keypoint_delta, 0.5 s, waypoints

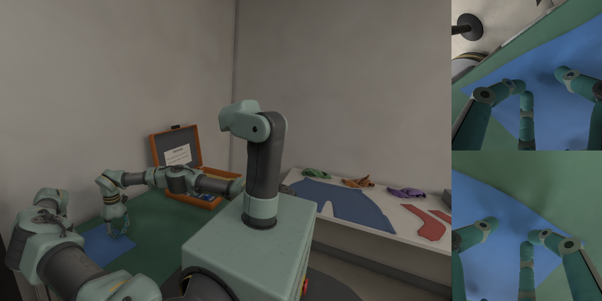R -430 592 726, 3 100 -3, 84 -4 -54, 28, tips 0 -46 147, 9 5 147, -8 5 147. L -531 592 573, 2 100 -2, -84 3 54, 28, tips 0 47 147, 8 -5 147, -9 -5 146. Base. Camera 622, 1 28 96, 100 -4 0

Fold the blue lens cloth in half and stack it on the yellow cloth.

R499506500504499499496500503t500501500i500500500m499501500 L500506500503500498495500502t500500500i500500500m500500500 B500500500
